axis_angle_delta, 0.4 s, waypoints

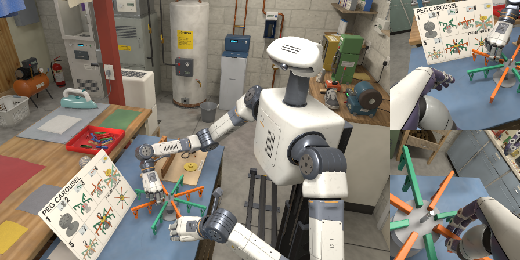R 526 -162 108, 3 4 -100, -25 97 3, 5, tips 15 37 125, 24 57 125, 7 57 126, -10 43 56, -22 42 51. L 428 122 228, -18 -47 -87, -93 36 1, 96, tips 15 12 123, 21 -106 124, 4 -106 125, -13 -107 122, -28 -104 102. Base. Camera 559 777 1016, -18 -84 -51, -98 21 1

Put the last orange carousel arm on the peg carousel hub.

right position: 0.0 0.0 -0.6; gripper: 0.0; thumb: 0.1 1.4 -0.5; index: -0.1 -0.6 -0.2; middle: -0.1 -0.8 -0.4; ring: 0.0 0.0 0.0; little: 0.0 0.0 0.0
